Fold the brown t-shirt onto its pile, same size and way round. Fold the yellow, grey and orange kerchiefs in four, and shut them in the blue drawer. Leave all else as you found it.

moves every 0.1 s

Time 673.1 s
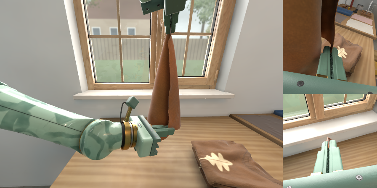C517 R522480322526541587596483479002e569492266 L524553311591520537538500407002e413508274 E500517

R500499499500501501500 L497498500500501501500
R500500499501501502500 L493496500500502502500
R499500499501501504500e500503503 L487494499500503503500
R499500499502501506500 L484493499499504503500
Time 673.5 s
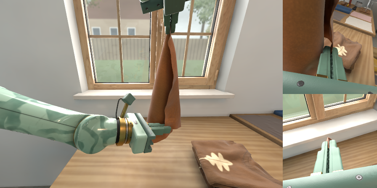C517 R522480322525541588597488478002e569492267 L521551311591522534535501406002e409509272 E500517

R499500499502501508500 L481492500498505504500
R499500498502502508500 L478491500498506505500
R499501497502502509500 L477490499499506506500
R499502497502502509500 L477490499499506505500
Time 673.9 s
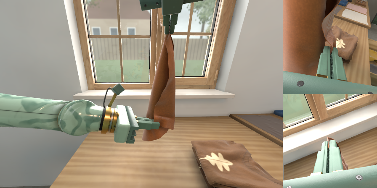C517 R521480321522541588597501476002e571493267 L512548311592530527528501404002e398514269 E500517

R499502498502502509500 L478490499498506505500
R499502498502502509500 L478490499498506505500
R499503498502502509500 L478489499498506506500
R500503497502502509500 L478489498499506506500
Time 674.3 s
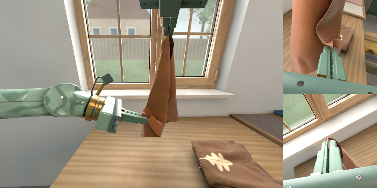C517 R521482321519541589595514473002e572493266 L502544311591538518520501402002e390520266 E500517

R500503498501502510500 L478489498501504507500
R499504497500501511500 L477488499503501508500
R499505496500501512500 L477488500505498509500
R500506496499501513500 L476488501506497510500
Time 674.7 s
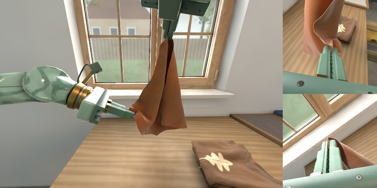C517 R520484320514543589591530471002e575493266 L492539311586547520519508402002e386518260 E500517

R499507496499501513500 L477487501507497510500
R499508495498501513500 L476486501507497511500e493493485
R499508495498501513500 L476486501507497511500e494497489
R499508495498501513500 L476486501508497510500e494499490
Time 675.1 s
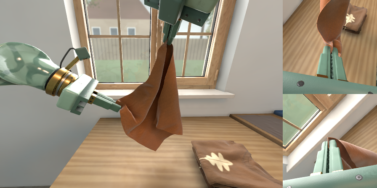C517 R520487318506548588584546469002e579494266 L482534311577557529521520404002e383515254 E500517

R499509495499501513500 L477486501508496510500e495498490
R499509495499502512500 L478487501507496510500e496498492
R499509495498502512500 L479487501507497510500e497499494
R499509494498501513500 L480487501507497511500e498498495
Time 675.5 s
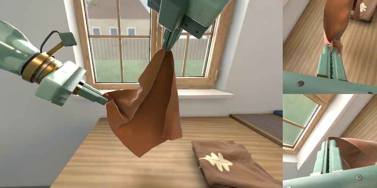C517 R519491316500550587573559466002e583495266 L472528312567564539522533408002e381515250 E500517

R499509495498501513500 L481488501507497511500e499498496
R499509495498502513500 L483489501507497510500e499498496
R499509495497502512500 L483489500507497509500e499499497
R499508494496502512500 L483489500507497509500e499499497
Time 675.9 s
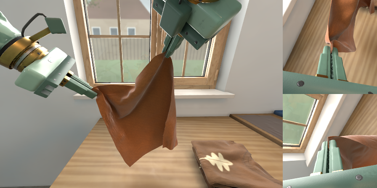C517 R519495314492552585561570463002e587497266 L465524312555568548520545413002e381514248 E500517

R499508494495503512500 L484489499507496509500e499499497
R499509494495503512500 L484490498507497510500e499500498
R498508495495503512500 L484490497507497510500e500499499
R498508494495503512500 L485490497506497509500e499500499
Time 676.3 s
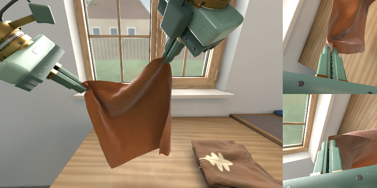C517 R518499312486556582546577455002e589498266 L458519312543570557517556419002e380514247 E500517

R499508494495503512500 L486490497506497509500e500498498
R499509494496503512500 L486491496507497509500e500499498
R498509495495503512500 L486491495507497510500e500499498
R498509495495503512500 L486490495507497509500e500499499
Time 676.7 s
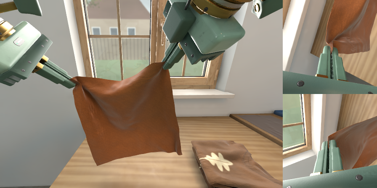C517 R517503310480559578530580448002e593500266 L452516310531569565512565425002e380514246 E500517

R498509494495502512500 L487490494507497509500e500499499
R498508494496502512500 L488491494506497509500e500499499
R498508494495503512500 L489492494506496510500e501498500
R498508494495503512500 L489492494507497510500e501498499
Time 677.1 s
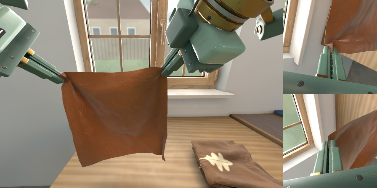C517 R516507308472560575514580442002e596503266 L447512308519566573506573432002e380514246 E500517

R498508494496503511500 L491492494506497508500e500498498
R499507495497502509500 L492493494505497507500e500498498
R499505496497502507500 L494495495504498506500e501498499
R499503497498501505500 L497497496503499504500
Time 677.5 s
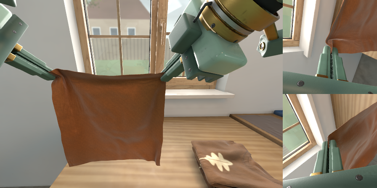C517 R516509306467559574502578438002e599505266 L444510306510563577501578437002e380513245 E500517

L498498498
hold
L500499500
hold
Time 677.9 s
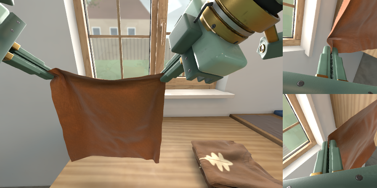C517 R515509306467559573501578438002e599505267 L443509306509562578501578437002e380513245 E500517

hold
hold
hold
hold
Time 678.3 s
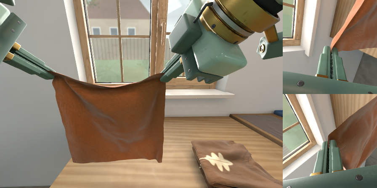C517 R515509306467559573501578438002e599505267 L443509306510562578501578437002e380513245 E500517

hold
hold
hold
hold
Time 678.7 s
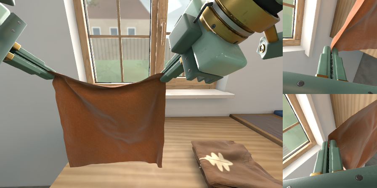C517 R515509306467559573501578438002e599505267 L443509306510562578501578437002e380513245 E500517

hold
hold
hold
hold
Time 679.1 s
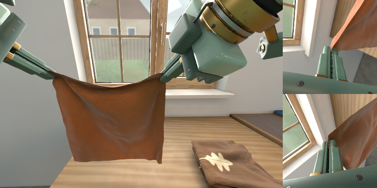C517 R515509306467559573501578438002e599505267 L443509306510562578501578437002e380513245 E500517

hold
hold
hold
hold
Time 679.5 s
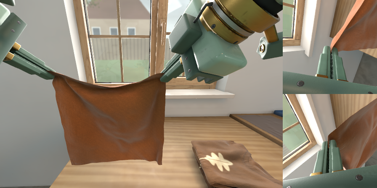C517 R515509306467559573501578438002e599505267 L443509306510562578501578437002e380513245 E500517

hold
hold
hold
hold
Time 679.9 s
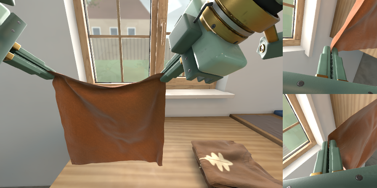C517 R515509306467559573501578438002e599505267 L443509306510562578501578437002e380513245 E500517

hold
hold
hold
hold
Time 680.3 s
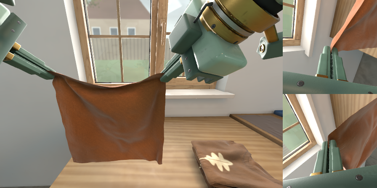C517 R515509306467559573501578438002e599505267 L443509306510562578501578437002e380513245 E500517

R499501495499501501500 L498501494
R499503490 L496503489500500501500e496506500
R497505484498500500500 L493505484499500501500e494509500
R497508482497500499500 L492508483497500500500e493510498
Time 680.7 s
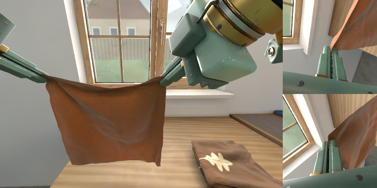C517 R514511302467560572501577436002e599504265 L441511301509563577500577437002e378515245 E500517

R497511486497500500500 L493512485496500500500e494511500
R498514492496500500500 L495514491496500500500e496512505
R499517501496500500500 L498516501497500500500e498512508
R499519509496500500500 L499518509497500500500e499511508
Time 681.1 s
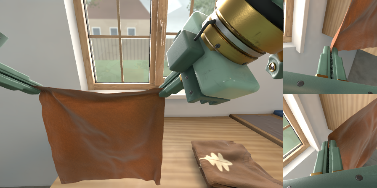C517 R514518300467564569501574432002e599504266 L440518299509567574501574433002e376520246 E500517

R500520515496500500500 L500520516496500500500
R500520519496500500500 L500521520496500500500
R500519519497501500500 L500520519497500500500
R500519517498501500500 L500519517498500500500
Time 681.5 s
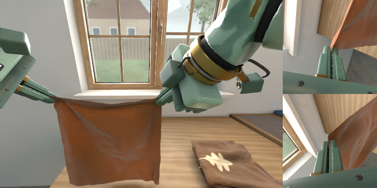C517 R513526308467568566501570429002e599510270 L440526307509571570501570429002e376524250 E500517

R500518516498500500500 L500518517498500500500
R500518516498500500500 L500518517
R500517517498501500500 L500518517498500500500
R499517517498501500500 L500517517498500500500
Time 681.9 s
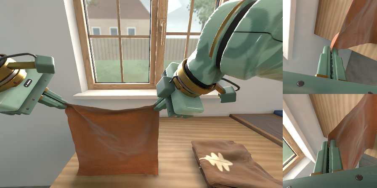C517 R513534315468570564500568426002e599516275 L440534315509573568501568427002e376528253 E500517

R500517517498500500500 L500517517498500500500e502504505
R500517517498500500500e498518511 L500517518
R500516517498501499500 L500517518498500500500
R499517518498501499500 L500517518
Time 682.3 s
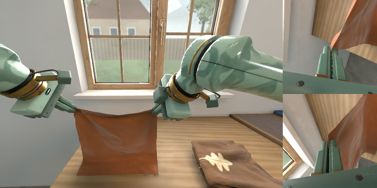C517 R513542323469572562501565424002e598522279 L439542322509575566501566425002e377531255 E500517

R500516518 L500517518498500500500
R500516518498501500500 L500516517
R500516518 L500516518498500500500
R499516518498500500500 L500516518
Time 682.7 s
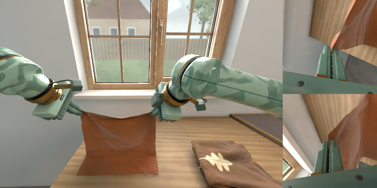C517 R513549331470574560501563423002e596528282 L439549330509577563501564423002e378534259 E500517

R500516518499500500500 L501516518499500500500
R500516518499501500500 L500516518499500500500
R500516518499501499500 L500516519499500500500
R499516518 L500515519499500500500
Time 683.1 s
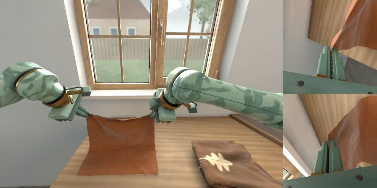C517 R513557339471576559501562421002e594534285 L439556338509578562501562422002e380537262 E500517

R499515518498500500500 L500516518499500500500
R500514519 L500515518499500500500
R500514519499501500500 L500515519499500500500
R500515519499501499500 L500515519498500500500
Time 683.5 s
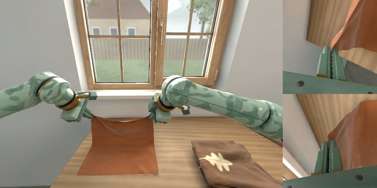C517 R513563347472577558501560420002e592539287 L439563347509579560501561420002e383540266 E500517

R500514519 L500514519
R499513520499500500500 L500513519
R499513520499500500500 L501513520500500500500
R500513520 L500513520499500500500
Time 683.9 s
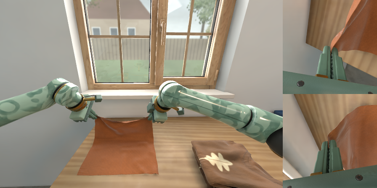C517 R513570356473578556501559419002e588543289 L439569355509580559501559419002e387543271 E500517

R500512520500501499500 L501513521
R500512520 L500512520
R499510518500501500500 L500511518
R500508516 L500509516500500500500
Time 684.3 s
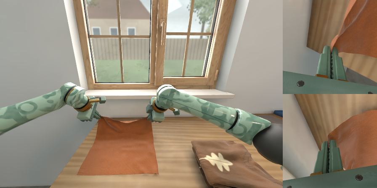C517 R513574364474579556501558419002e583546291 L439574363509580559501559419002e391545275 E500517

R499506512 L500506512
R500504509500500500500 L500504508
L500501504
R500500500
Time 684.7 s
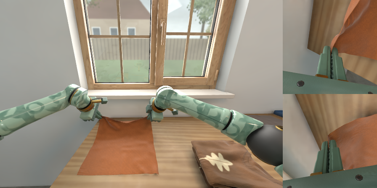C517 R513576368474579556501558419002e580548292 L439577367509581558501559419002e394546277 E500517

hold
hold
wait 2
R500499496 L500499496499500500500
R500499493499500499500 L500499492
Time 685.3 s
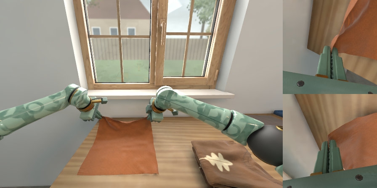C517 R513577367474579556501558419002e581548292 L439576366509581558501558419002e394546277 E500517

R501498489 L500499488
R501498485500501499500 L500499485
R502499482500501499500 L500499482
R501499480500501499500 L501499479
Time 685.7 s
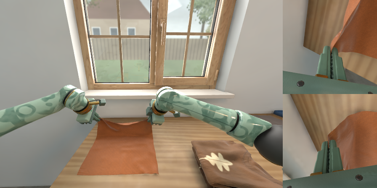C517 R513576361476579556501558418002e584547291 L439576360509581558501558419002e390546274 E500517

R501499479 L501499478
R501500479500501498500 L500500479
R501501479 L500500480
R501501480 L500501480
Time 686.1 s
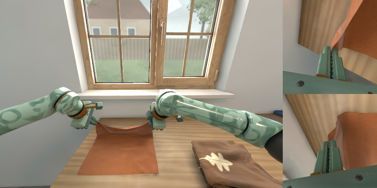C517 R513577352478579557501558419002e588546290 L439577351509581558501558419002e386546270 E500517

R502502481 L501502480
R502505481500500500500 L501505480
R501507481e509498496 L500507481500500500500
R501509481 L501509481
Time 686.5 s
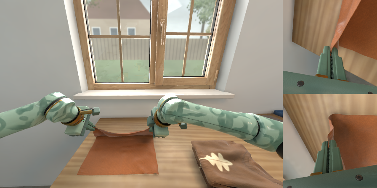C517 R514579345478579557501559419002e591546288 L440579343509581558501559419002e382547266 E500517

R501509482500500500500 L501510481
R501510482501500500500 L501510481501500500500
R501509482 L500509481
R500509482501500500500 L500509481
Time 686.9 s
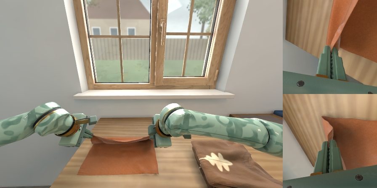C517 R514583337478578558501560420002e595547287 L440583336509580560501560420002e378549262 E500517

R500509482 L500509482501501500500
R501510482501500500500 L500509482
R501509482501500500500 L500509482501500500500
R500509483501500500500 L500510482
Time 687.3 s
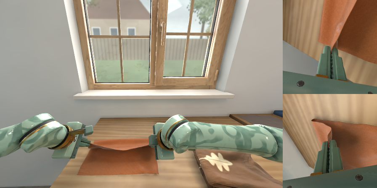C517 R514587330478577560501561421002e597549286 L440588328510579561501561421002e375551257 E500517

R500509485501500500500 L500510484501500501500
R500509486 L500508487
R500506489501500500500 L500506490501500500500
R500504493 L500504492
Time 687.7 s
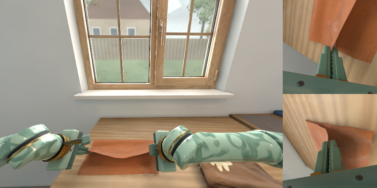C517 R514591325478576561501563422002e597550286 L440591323509578562501562422002e373553254 E500517

R500502496 L500502496
hold
hold
hold
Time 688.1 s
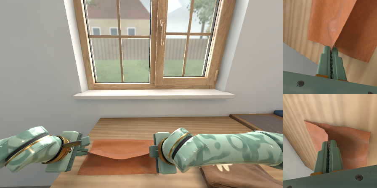C517 R514591324478576561501562422002e597551285 L440591323509578562501562422002e373553254 E500517

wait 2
R501500498 L500501497
R501502496 L500502495
R501504493 L500504492
R501505491 L500505490
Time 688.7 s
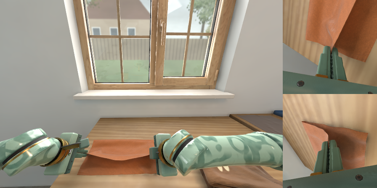C517 R514592323478576561501562422002e598551285 L441592321510578562501562422002e372553253 E500517

R502506489 L500507488501500500500
R502507488 L501508487
R502507488 L501507488
R502506489500500500500 L500506489
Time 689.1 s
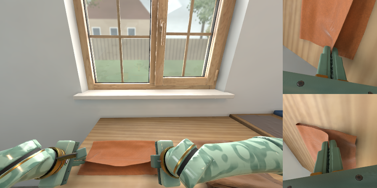C517 R515595319478576561501563422002e599553285 L441596316510577563501563422002e371555250 E500517

R501505492 L500504491
R500503495 L501503494
R500501497 L500502497
hold
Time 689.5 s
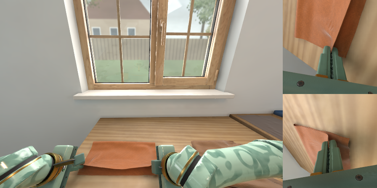C517 R515597316478576561501563422002e599553285 L441597314510577563501563422002e370555249 E500517

hold
hold
R500499499500500500511 L500499500500500500511
hold
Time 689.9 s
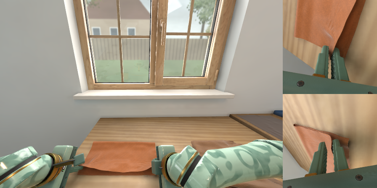C517 R515597316478576561501563422013e599553285 L441597314510577563501563422013e370555249 E500517

hold
R500500500
hold
R502499497 L497499498
R505498494 L493499497
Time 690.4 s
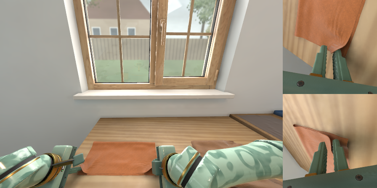C517 R516597315478576561501563422013e599553284 L440597313510577563501563422013e370555248 E500517

R508495491 L488498496
R509493489500500500508 L485496496500500500508
R507487489498501499500 L486491496
R504482491495502497508 L489484495498500500508
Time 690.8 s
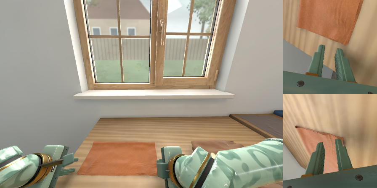C517 R519594312478577560501562421021e602551283 L435595312510577563501563422021e367554242 E500517

R502477494493502496500 L492477496496500501500
R502475496492502496507 L494473497496500501500
R500477497493499496500 L496475498497500500500
R499481498494495494507 L497479498498500499504
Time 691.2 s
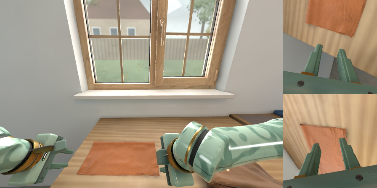C517 R519583310483584551504553415043e600540283 L432585311509581558501559419033e367551241 E500517

R496485500494490493500 L498483499
R493487501494488493507 L499485499
R490488503495487493500 L499486500500501499500
R488487504496486492508 L499487500499501499500
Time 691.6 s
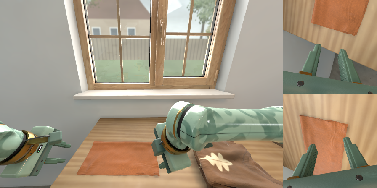C517 R516578311484590541525544414058e596535284 L431578311511581558501558419033e367549240 E500517

R485488505495486492500 L499489500
R484489506495487493507 L500489499500500499504
R483490507495487493500 L500489499500501499500
R482491507496487493507 L499490499
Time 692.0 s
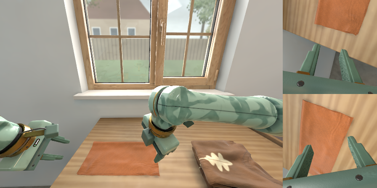C517 R509573314487594531546534418072e587532287 L431574311512581557501557418037e367548240 E500517

R482493507496487493500 L499490500500501499500
R482494507495486493507 L500490500500500499503e500495500
R483495507495486493500 L500489499500500499500e500493499
R484497506496487493505 L499489499499501499500
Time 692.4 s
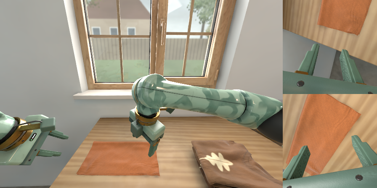C517 R502571317492597522564522427084e576530290 L431570310513581557501557418040e367545240 E500517

R484498505496487494500 L499489499
R485499505496486495504 L499489499
R486500505497485497500 L500489500500500499500
R486500505498484498505 L499489500
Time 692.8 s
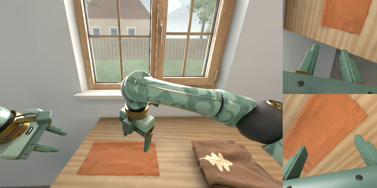C517 R496571319495599516580514441093e566531291 L431566311515582556501556417040e367544240 E500517

R485500504497484498500 L499489499500501499500
R485501504497485498504 L499489499
R485502504497485498500 L499489499500501499500
R486503504497484498504 L500489499
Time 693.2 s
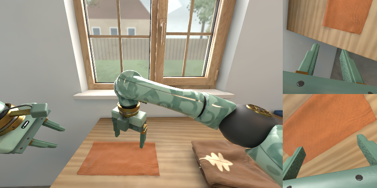C517 R489572321495599509591508460101e558534292 L430561310516581556501556417040e367543241 E500517

R486503504497484498500 L500489500
R485503505498485498505 L500489500501500499500
R485505504498485498500 L499489499500501499500
R485506504497485497500 L499490499500501499500
